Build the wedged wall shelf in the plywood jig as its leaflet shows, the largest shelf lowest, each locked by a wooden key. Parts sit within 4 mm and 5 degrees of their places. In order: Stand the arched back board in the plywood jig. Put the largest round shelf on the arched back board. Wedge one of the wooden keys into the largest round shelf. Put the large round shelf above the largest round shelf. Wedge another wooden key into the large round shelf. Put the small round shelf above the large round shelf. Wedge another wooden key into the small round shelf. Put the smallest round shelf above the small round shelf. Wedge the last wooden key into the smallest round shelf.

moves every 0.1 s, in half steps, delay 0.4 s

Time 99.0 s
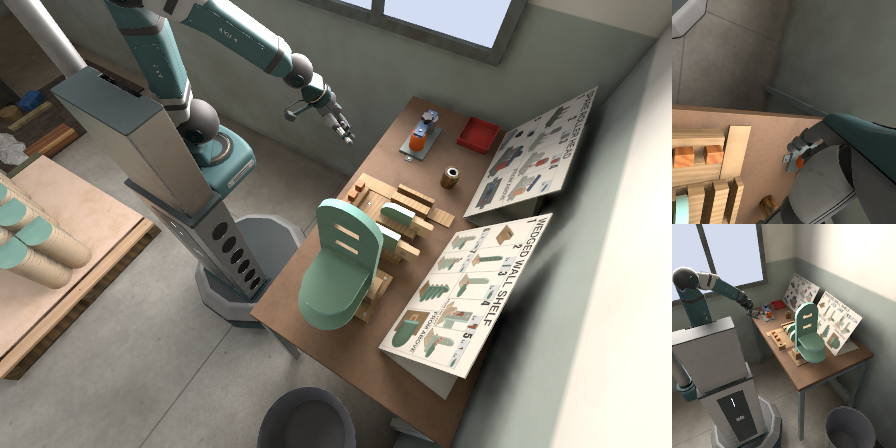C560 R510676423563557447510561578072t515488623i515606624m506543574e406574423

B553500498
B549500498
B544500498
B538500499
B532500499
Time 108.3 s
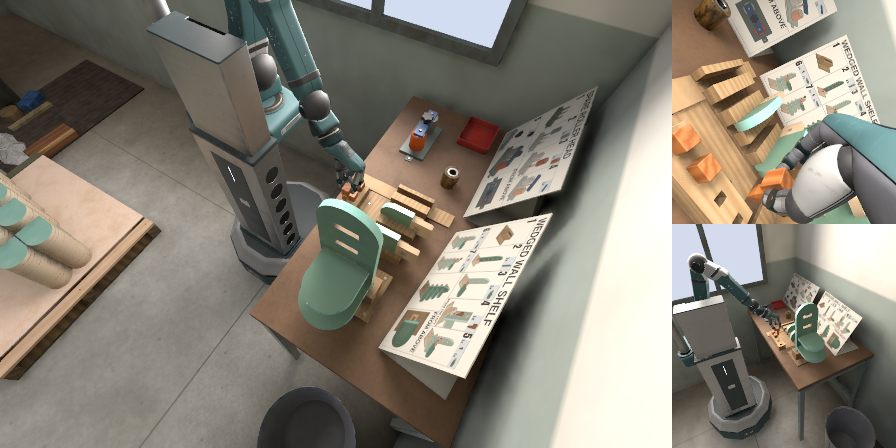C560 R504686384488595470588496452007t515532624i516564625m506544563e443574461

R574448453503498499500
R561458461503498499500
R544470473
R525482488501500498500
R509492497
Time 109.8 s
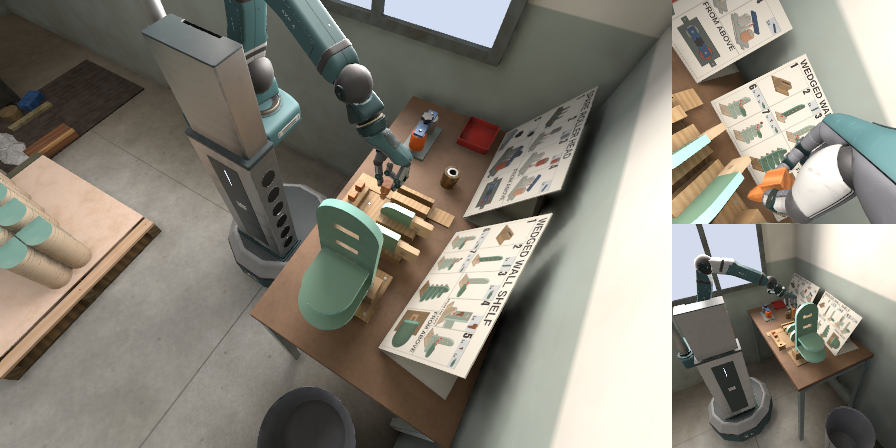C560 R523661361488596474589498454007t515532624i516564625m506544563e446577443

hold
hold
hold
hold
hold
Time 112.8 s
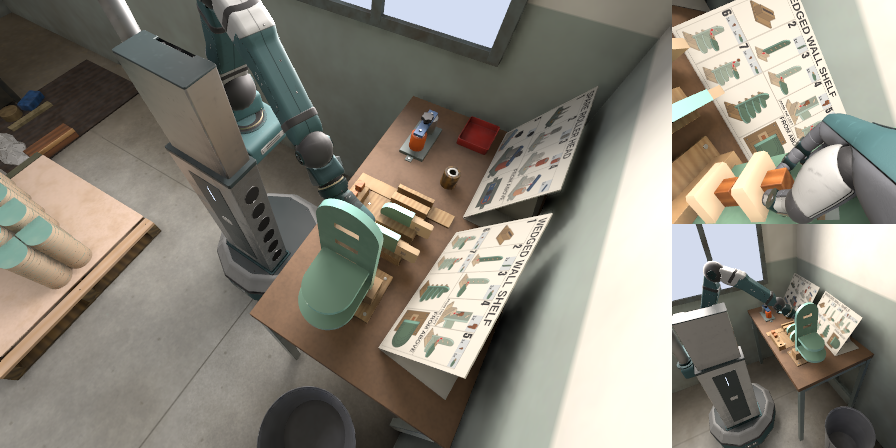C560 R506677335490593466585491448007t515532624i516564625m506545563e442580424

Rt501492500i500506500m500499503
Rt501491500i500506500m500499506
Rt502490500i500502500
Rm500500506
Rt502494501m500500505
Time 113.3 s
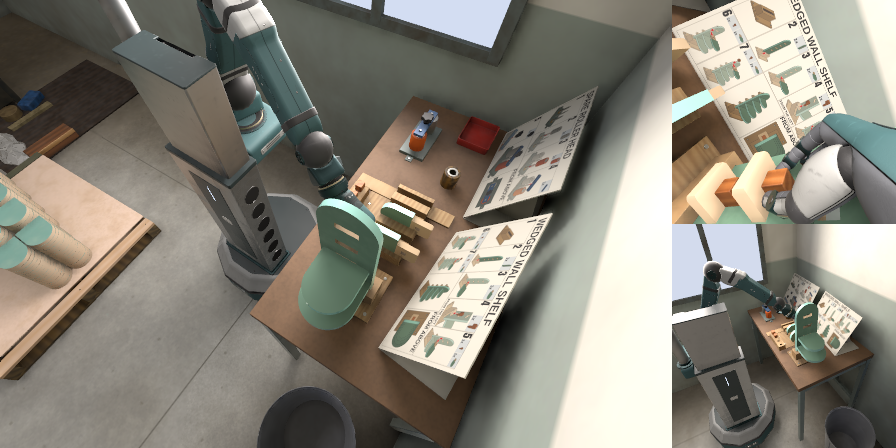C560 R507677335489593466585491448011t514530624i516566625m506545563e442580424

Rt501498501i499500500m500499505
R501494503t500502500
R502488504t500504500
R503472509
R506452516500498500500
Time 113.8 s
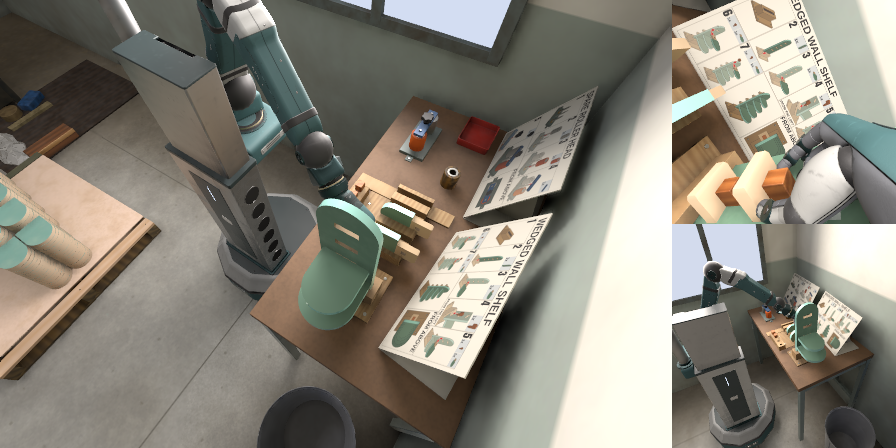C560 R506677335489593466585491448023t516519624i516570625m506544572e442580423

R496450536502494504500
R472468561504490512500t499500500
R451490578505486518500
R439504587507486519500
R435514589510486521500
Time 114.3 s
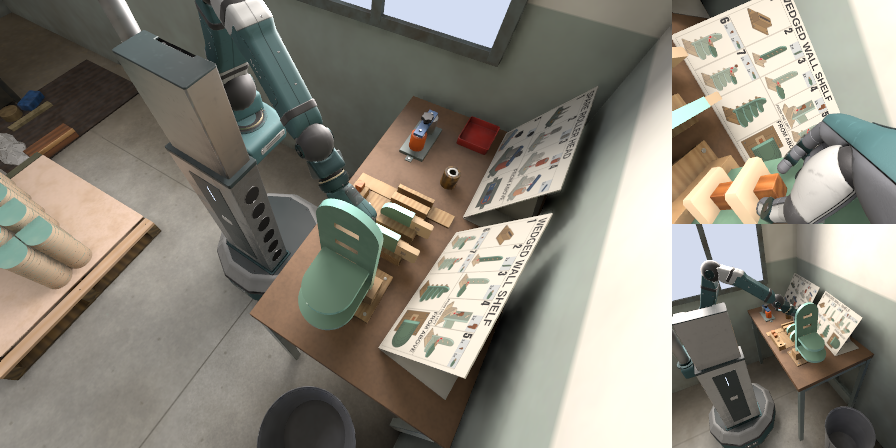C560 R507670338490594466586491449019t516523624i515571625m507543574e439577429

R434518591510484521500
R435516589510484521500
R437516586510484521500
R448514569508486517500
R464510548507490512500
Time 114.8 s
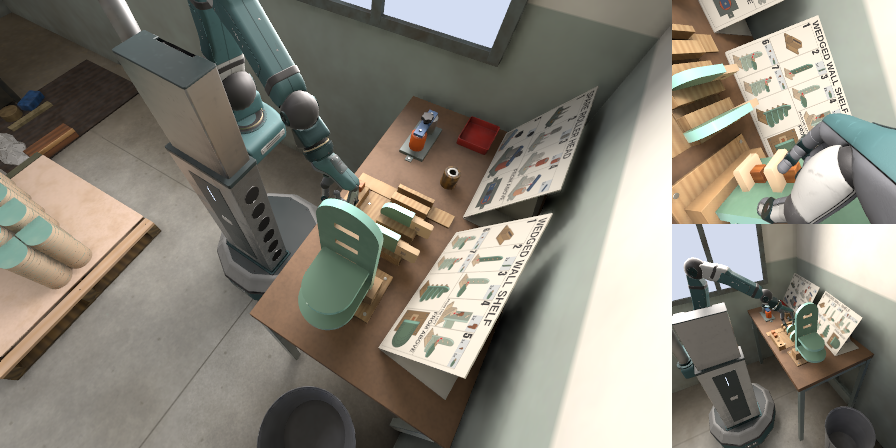C560 R495669356481593469591505459019t515523624i515571625m507543574e429574442

R480506527505496508500
hold
R499500502502500501500
hold
hold
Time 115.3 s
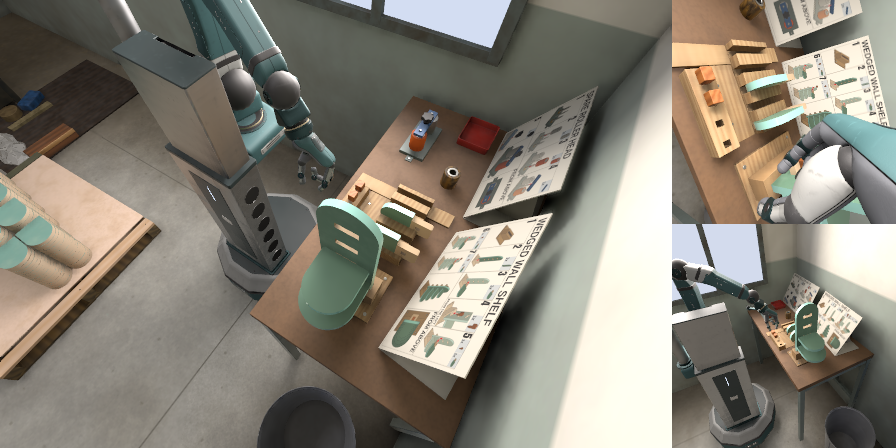C560 R480672376470591472594522472019t515523624i515571625m507543574e418574456

Rt500499500i500502500m500500501
Rt500492502i501510502m499501510
Rt500480502i502520502m498514534
Rt500471499i504528499m497544548
Rt500473497i504524497m498558539
Ri504516497m500544518
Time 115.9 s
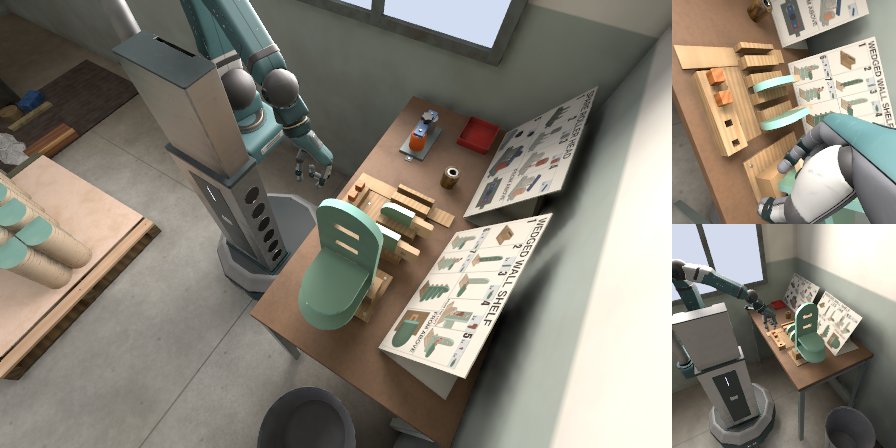C560 R479673377470591473593523472020t515522624i515572625m507543574e418574456

Rm500527502
hold
Rm500507500
hold
B498500500
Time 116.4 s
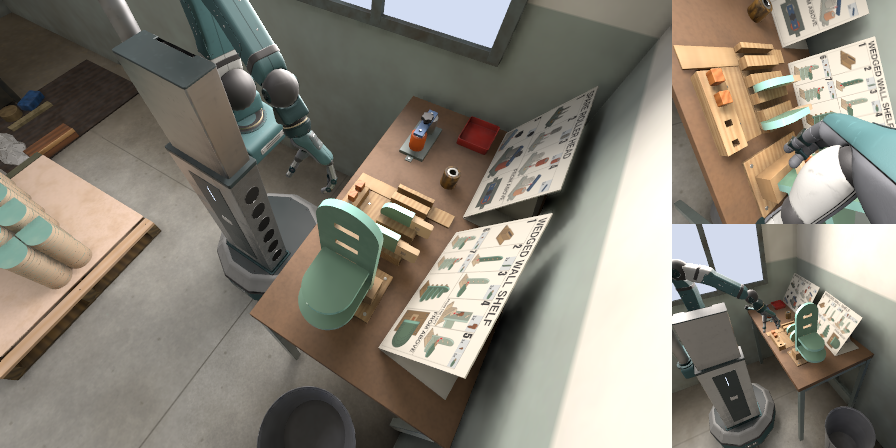C560 R479673377470591473593523472096t515489623i520605624m504597626e418574456

B493500500
B485500501
B476500502
B467500502
B460500502
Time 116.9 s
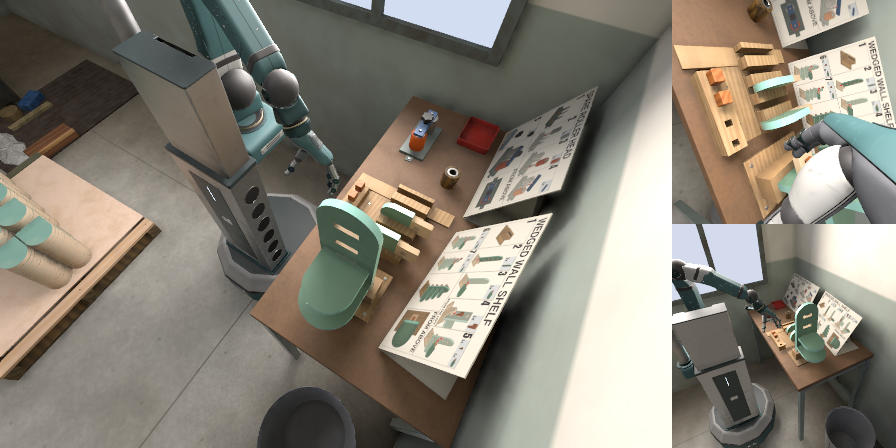C560 R479673377469591473593523472096t515488623i521605625m504606625e417574455

B453500503
B447500504
B441500504
B436500504
B432500504
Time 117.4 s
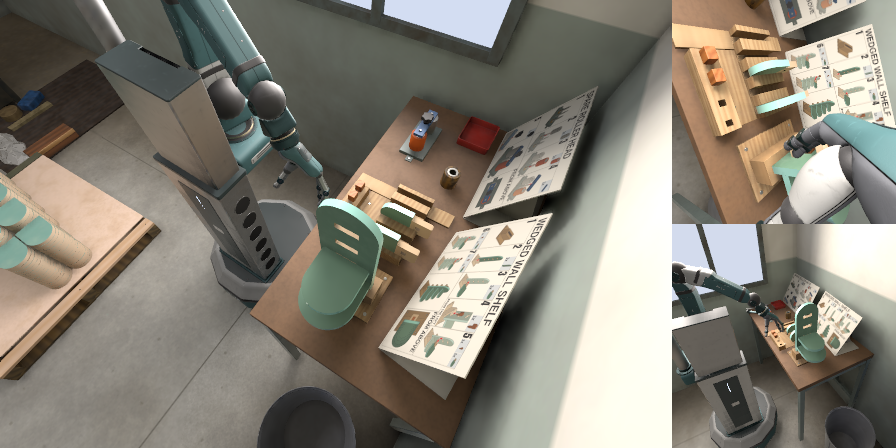C560 R471673364470591472594523473096t515488623i521605625m504606625e407574440

B429500505
B427500506
B426499506
B425499505
B427500503
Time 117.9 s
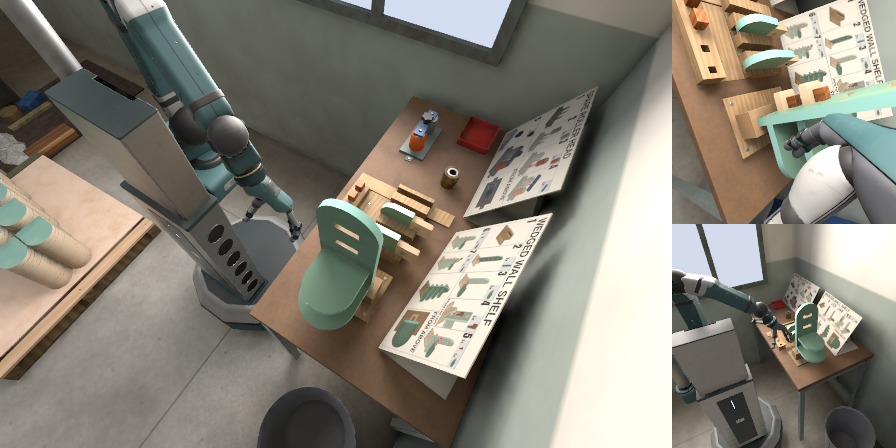C560 R453673338470591472594523474096t515488623i521605625m504606625e389574412

B429500503
B431500505
B435500505
B440500504
B445500504
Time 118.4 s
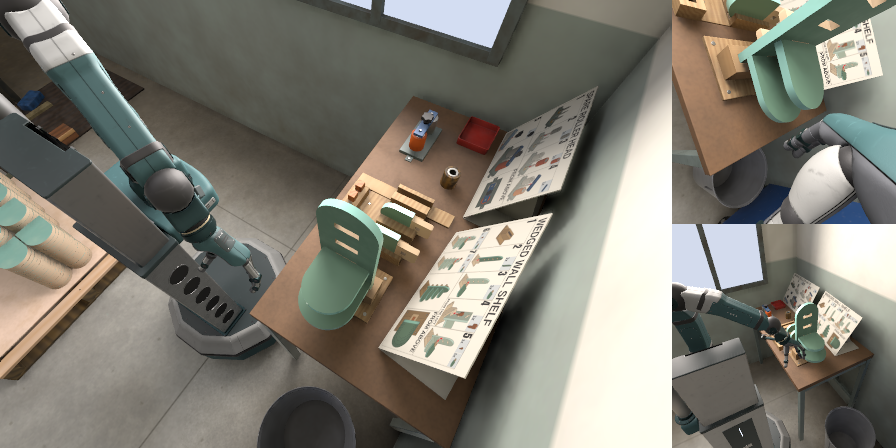C560 R436673310471591472594523476096t515488623i521605625m504606625e372574386

B451500504
B458500503
B466500502
B473500502
B482500501
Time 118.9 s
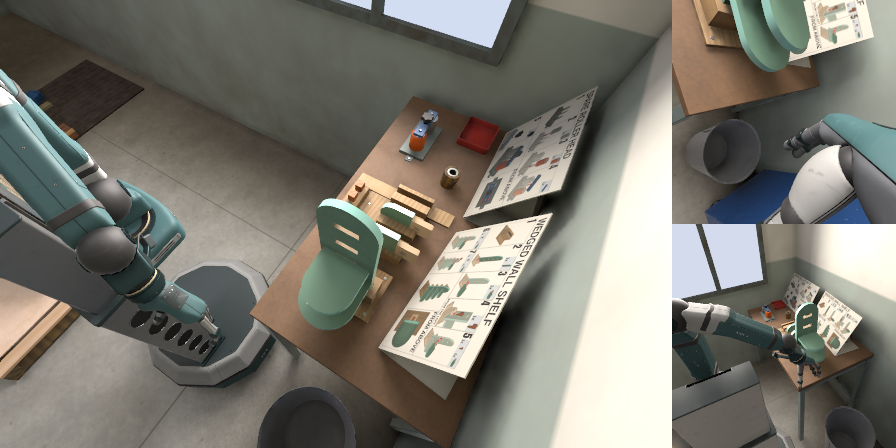C560 R418673280471591471595523477096t515488623i521605625m504606625e351574354

B490500501
hold
hold
hold
hold
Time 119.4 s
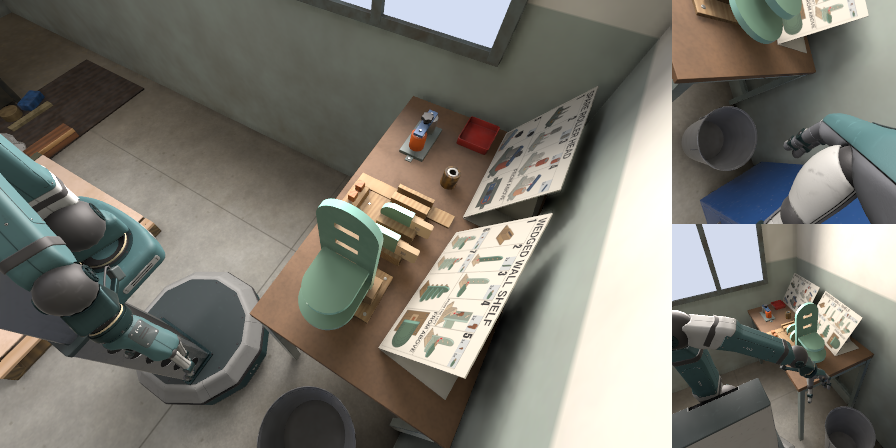C560 R411673268471591471595523478096t515488623i521605625m504606625e345574343

R508500510500496500500t500505501i500495501m500494500
R517502525498490499500t500511501i500488501m500488500
R532504547497480498500t500515501m500488500
R546506566495472497500t500513500i501493499m500488500
R554508578493466496500t500512500i501493499m500488500
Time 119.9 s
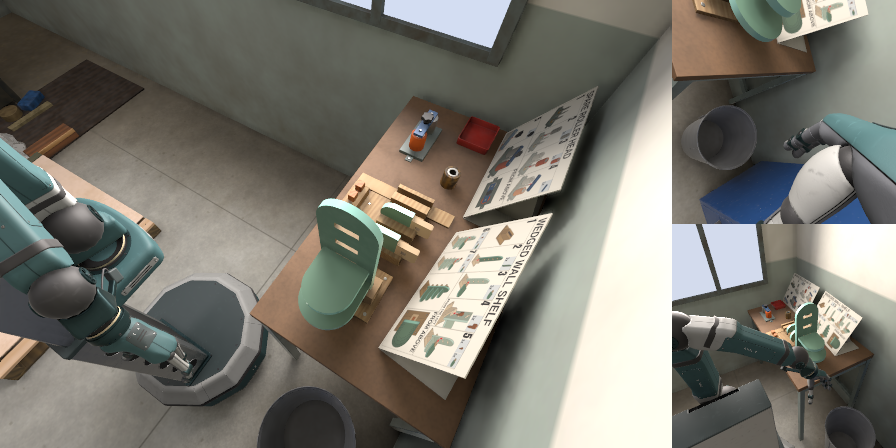C560 R411673268471591471595523478096t515488623i521605625m504606625e345574343

R558508583494464494500t500513500i500490500m500488500
R559508589493464493500t500514500i500489500m500488500
R561510590494464491500t500512500i500489500m500488500
R561510593494464491500t500510500i500488500m500488500
R563510594495464492500t500509500i500488500m500489500
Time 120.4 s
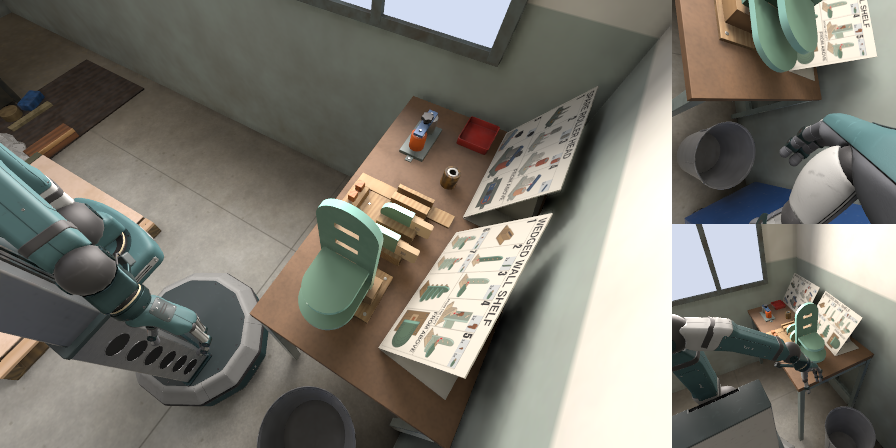C560 R421674282481590461598520499066t515507624i521589626m504587625e340575343

R565510595495464490500t500502500i500494500m500495500
R565510597495464490500t500503500i500495500m500496500
R564510599496464488500i500497499
R563508598496466488500t501512497i500491498m500495498
R564508596498468489500t501505499i500496499m500498499
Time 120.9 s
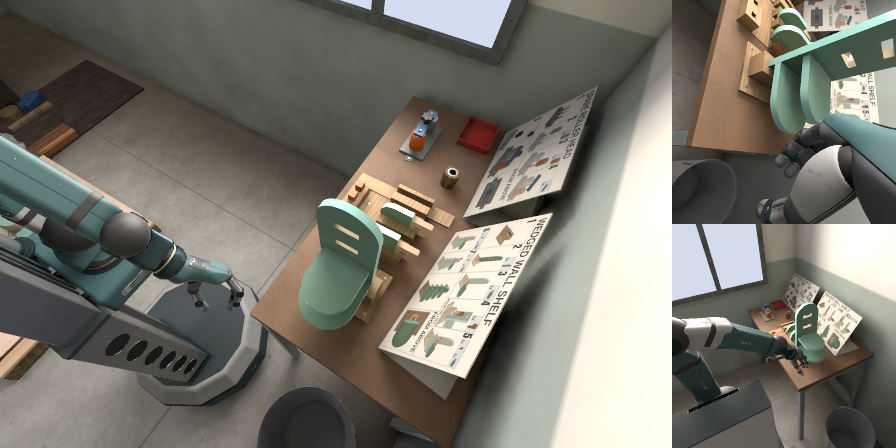C560 R436676303501588453594515530032t515524624i521571626m504570626e341575339

R564510596498470489500t500499500i500501500m500501500
R563510598499472487500t500495501i500504501m500502501
R563510598499472487500
R562510595499474487500
R564512592500476486500
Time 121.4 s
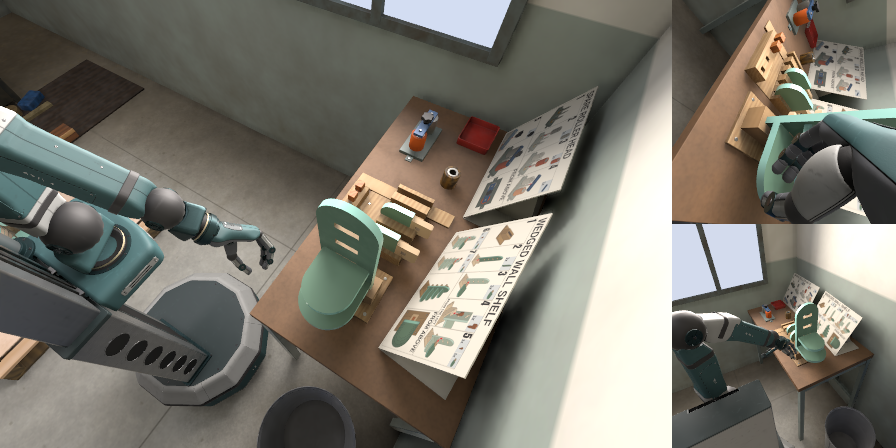C560 R453678325523585452583509556019t516531623i521564624m504565624e352574336

R569512588500478486500
R576514581500482486500
R585518567500486486500
R591524555500490486500
R597526542499492487500
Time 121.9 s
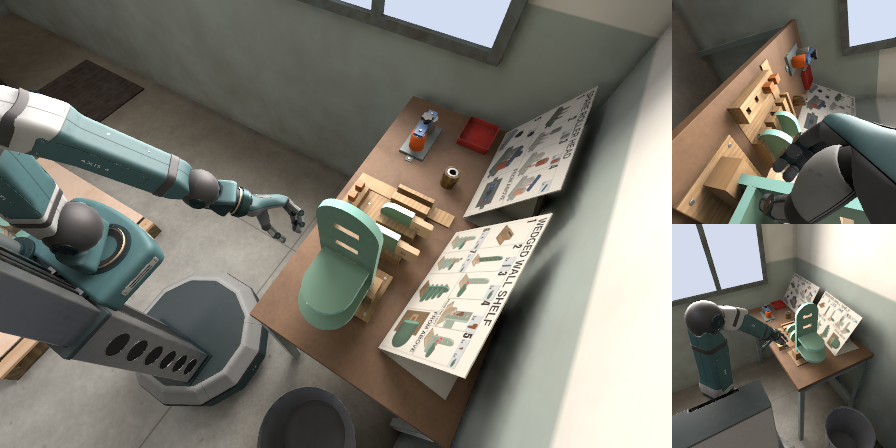C560 R471681348542580458569502573026t515526624i521567625m504567625e369576339

R600526529499496487500
R598526521499498487500
R587524516499498487500
R566518512
R542512508499500494500
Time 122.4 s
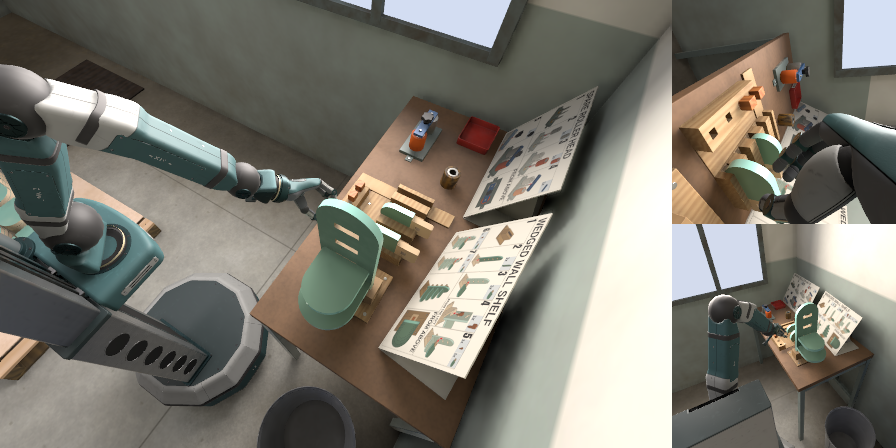C560 R494686361555574462561496579026t515526624i521567625m504567625e391584344

R519506503
R506502502
R502500501501500498500
hold
hold
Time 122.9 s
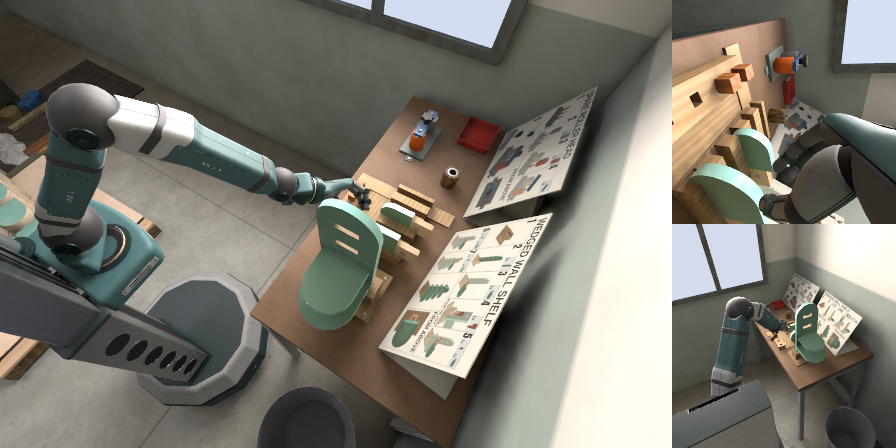C560 R512690364560570462560492580026t515526624i521567625m504567625e403592347

R505508496498500499500
R515518491
R528532483498502499500
R539542477497504501500
R544548473497504501500
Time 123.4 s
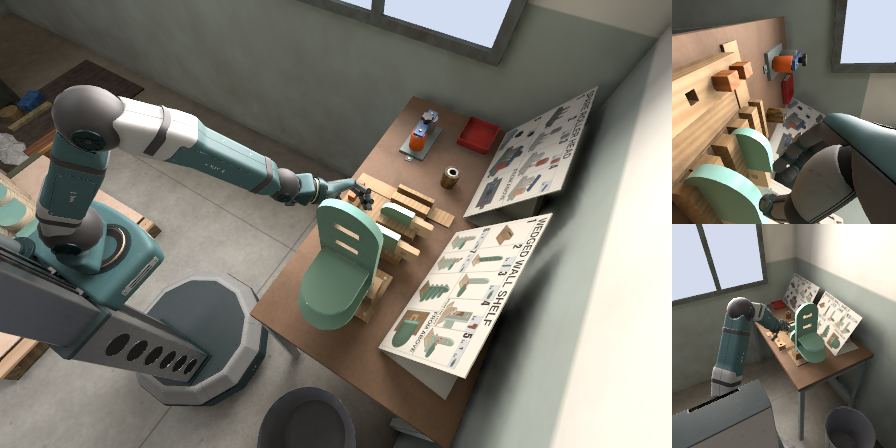C560 R513690364561570462560492580026t515526624i521567625m504567625e404593347

R544548473498504499500
R540544476498504499500
R533538479498502499500
R525528483498502499500
R519518489
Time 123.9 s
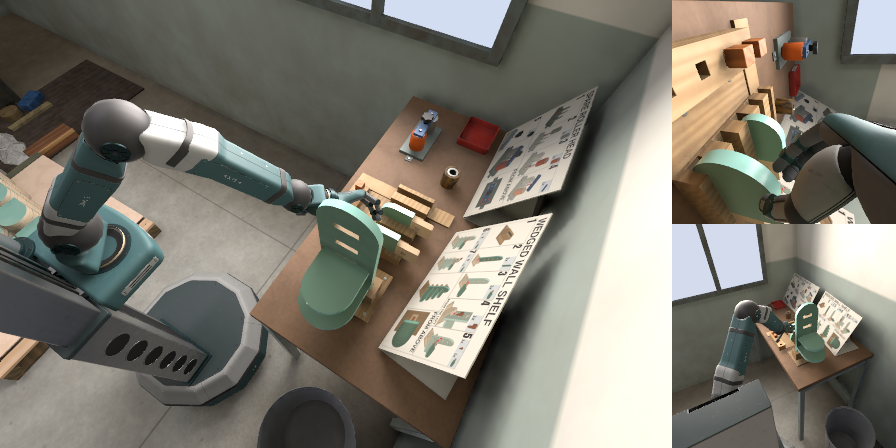C560 R521700359560569459562494578026t515526624i521567625m504567625e414602346

R510510495
hold
hold
hold
Rt501513500i500490500m500491500
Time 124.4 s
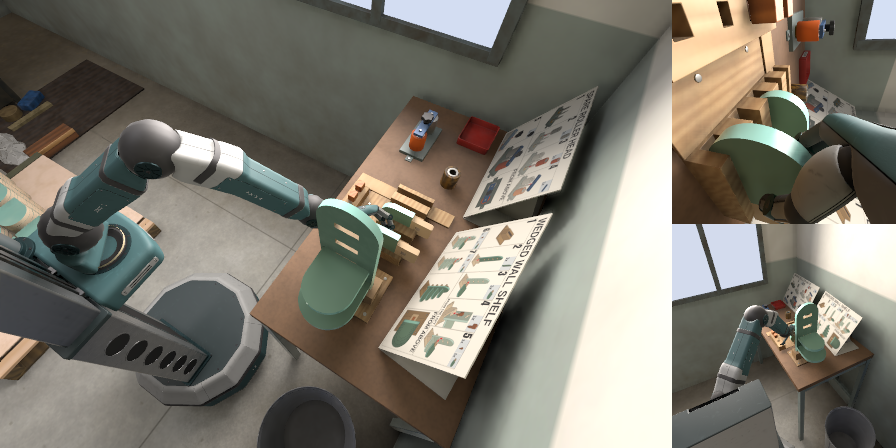C560 R529708355559568456564494577026t515526624i521567625m504567625e419609345

hold
Ri500490500
Rt500512499i500490499m500492498
R500500500500500500500t501519497i500490499m500488497
Rt501520496i500490499
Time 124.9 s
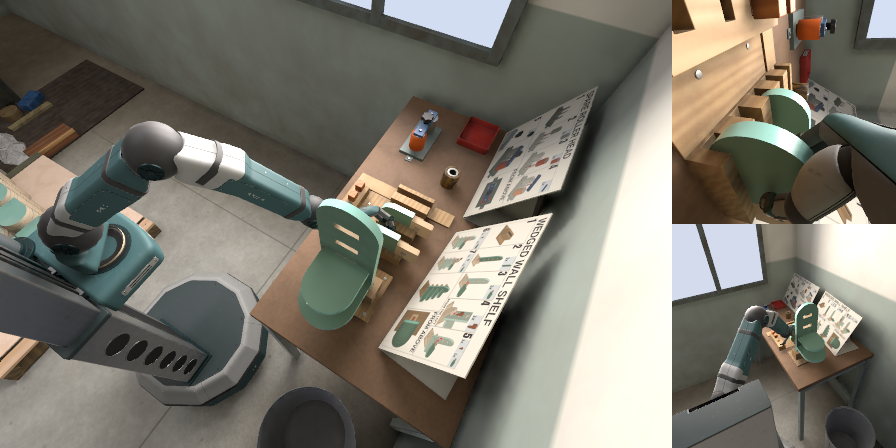C560 R529708355559568456564494577015t516532625i521561626m504563626e420609345

R501502498i499486497
hold
hold
hold
R501490498
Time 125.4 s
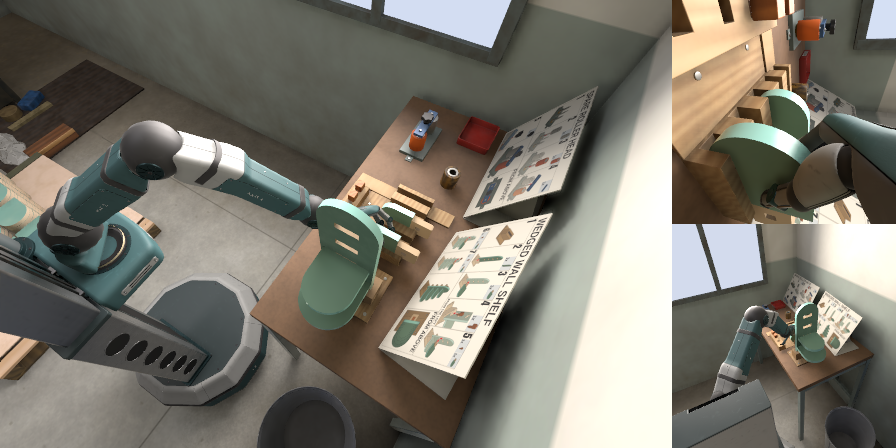C560 R528708355559568456563494577013t515532627i523559628m503561628e419609345

R502474501
R502452501
R497434501
R490418505498498499500
R480410513497496501500
R470418521490490505500
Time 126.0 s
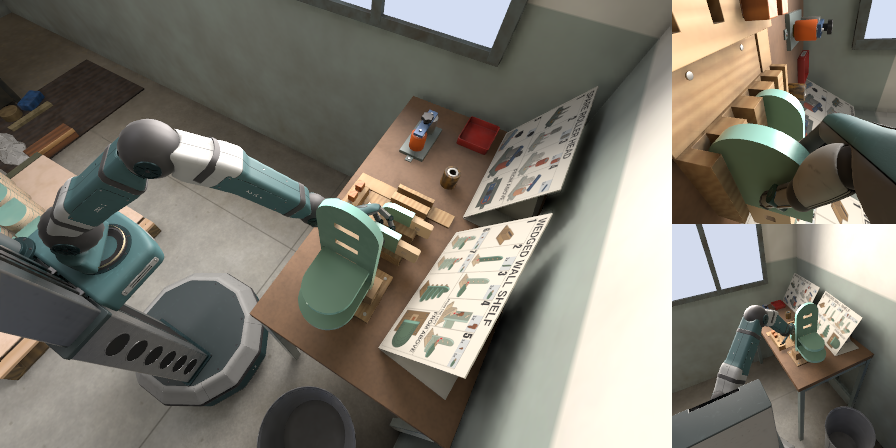C560 R529705355559568457563494577013t515531627i523558628m503560628e418608345

R463436524480484509500
R460458524476480511500
R458470525473478511500
R459476526473476511500
R460476524473474511500
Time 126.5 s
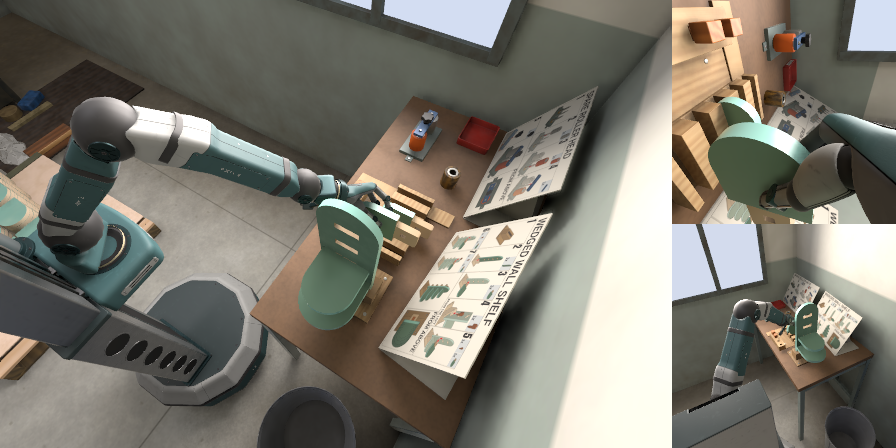C560 R524685358560567456559499581013t516531627i523558628m503560627e408596345

R460478522473474511500
R460476524475474510500
R460476524476474511500
R460478524476474511500
R459478523476472511500
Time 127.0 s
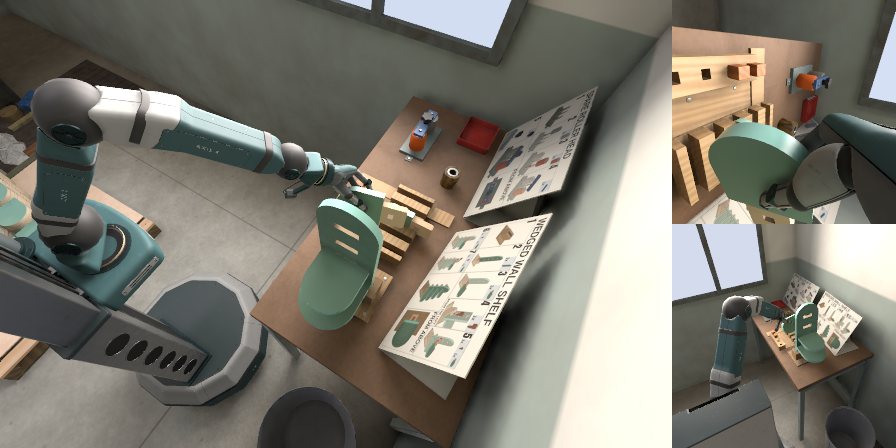C560 R513677365564562454540524588013t516531627i523558628m503560627e398589346

R460478522477472509500
R461478523477472509500
R464478522478470507500
R465480520478470505500
R465482518479470503500
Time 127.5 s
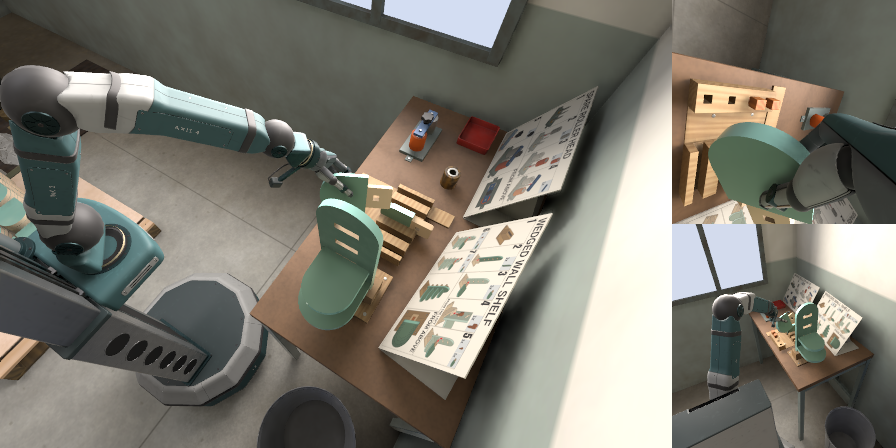C560 R502671371570558458512548587013t516531627i523558628m503560627e389584347

R466486516480470501500
R470486516481468497500
R472490513482468495500
R473490511483468494500
R476492511481468492500
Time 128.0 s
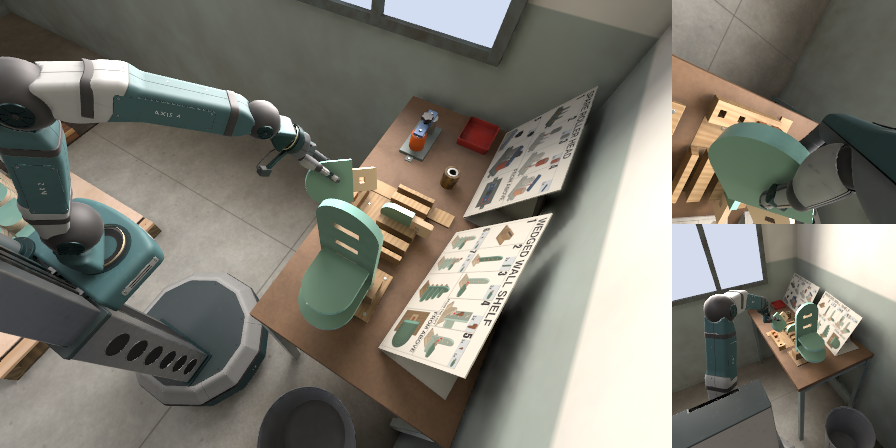C560 R493666377578553468487564576013t516531627i523558628m503560627e382581347

R476494511482468491500
R477496509482468491500
R477494509482470491500
R477492509482470491500
R477492509482468488500
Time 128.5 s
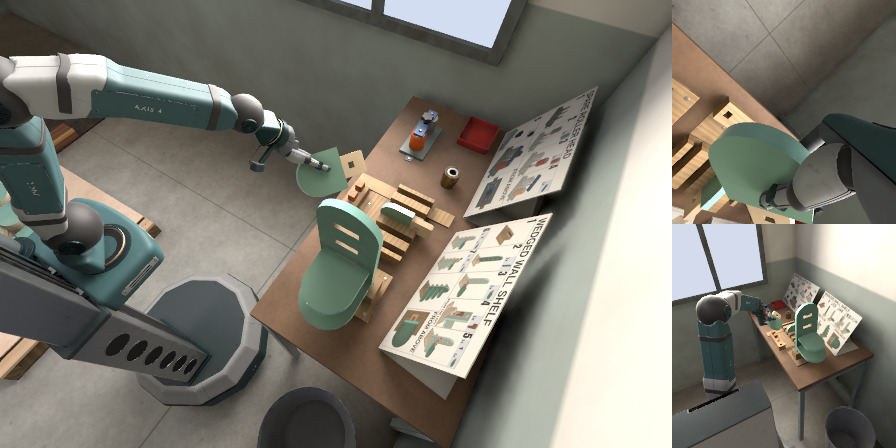C560 R487663381589544484472577557013t516531627i523558628m503560627e376578346

R477494509482468488500
R480494509483470489500
R483494508484476492500
R487496506488482492500
R493498503493490496500
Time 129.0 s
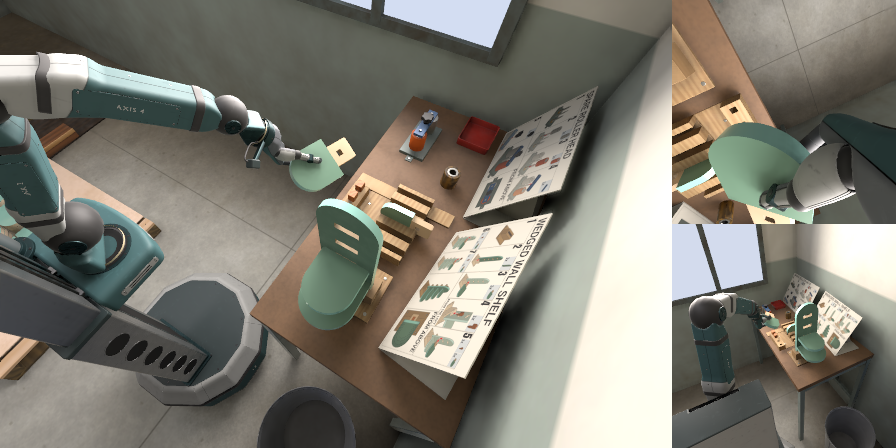C560 R482661384594534502467587537013t516531627i523558628m503560627e371577344

R497498501
hold
hold
B497500501
B491500501
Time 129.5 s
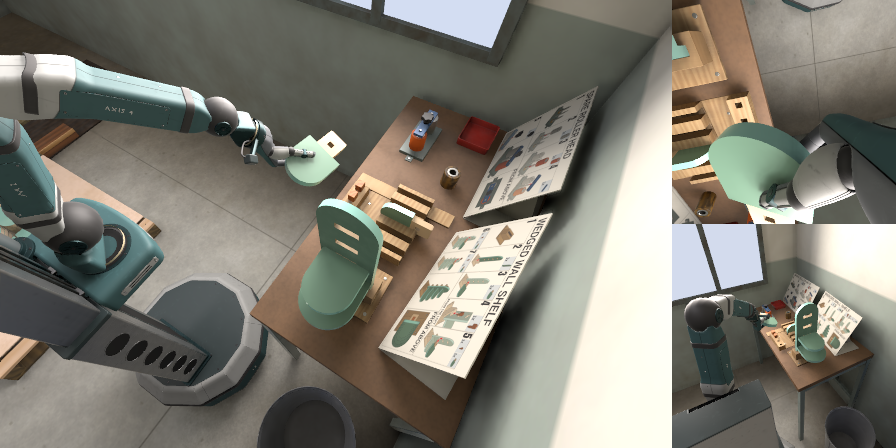C560 R478660386594530515468592522013t516531627i523558628m503560627e367576343

B481500500
B470500500
B460500501
B451500501
B444500501
B438500501
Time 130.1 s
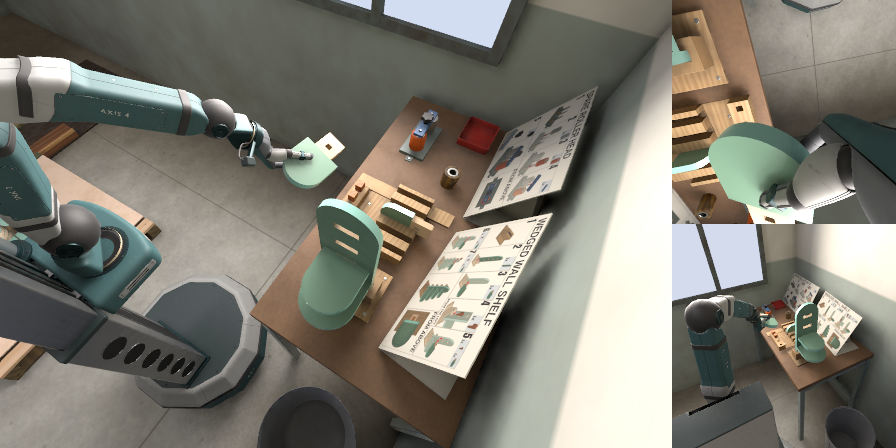C560 R476661383594530515467592522013t516531627i523558628m503560627e365576340

B433500501
B430500501
B429500501
B429500501
B431500501
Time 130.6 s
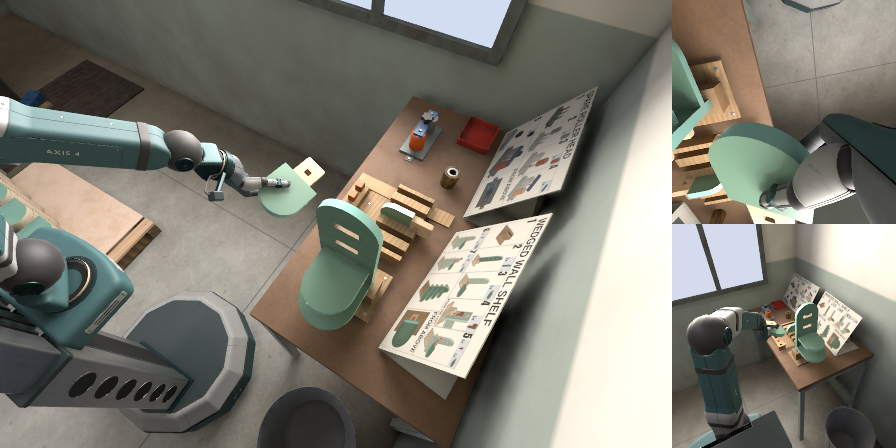C560 R461660358594530515467592522013t516531627i523558628m503560627e348576311

B435500501
B440500501
B447500501
B454500500
B464500500
